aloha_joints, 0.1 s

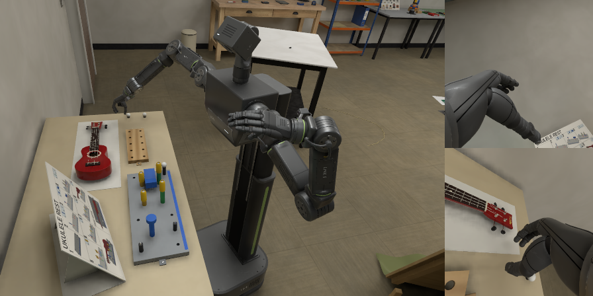R joints 27 97 -71 83 55 -21 71, 350 -675 927, 0 1 -100, 69 -72 -1, 38, tips 12 14 105, 20 65 105, 5 65 106, -9 34 56, -18 33 50. L joints 0 63 74 120 115 -74 19, 312 381 1431, 56 -63 -53, -66 4 -75, 81, tips 13 10 103, 18 -89 104, 3 -90 105, -11 -90 102, -24 -88 86. Torso joints 821. Base. Camera 732 907 1844, -46 -67 -58, -85 51 9
[-0.008, 1.098, 1.289, 2.092, 2.007, -1.299, 0.330, 1.00, 0.013, 0.010, 0.103, 0.018, -0.089, 0.104, 0.003, -0.090, 0.105, -0.011, -0.090, 0.102, -0.024, -0.088, 0.086, 0.475, 1.697, -1.247, 1.457, 0.960, -0.375, 1.240, 0.48, 0.012, 0.014, 0.105, 0.020, 0.065, 0.105, 0.005, 0.065, 0.106, -0.009, 0.034, 0.056, -0.018, 0.033, 0.050, 0.821, 0.000, 0.000, 0.000]

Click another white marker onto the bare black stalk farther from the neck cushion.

[-0.008, 1.098, 1.289, 2.092, 2.007, -1.298, 0.330, 1.00, 0.013, 0.010, 0.103, 0.018, -0.089, 0.104, 0.003, -0.090, 0.105, -0.011, -0.090, 0.102, -0.024, -0.088, 0.086, 0.463, 1.655, -1.268, 1.320, 1.000, -0.413, 1.331, 0.48, 0.012, 0.014, 0.105, 0.020, 0.065, 0.105, 0.005, 0.065, 0.106, -0.009, 0.034, 0.056, -0.017, 0.033, 0.050, 0.821, 0.000, 0.000, 0.000]
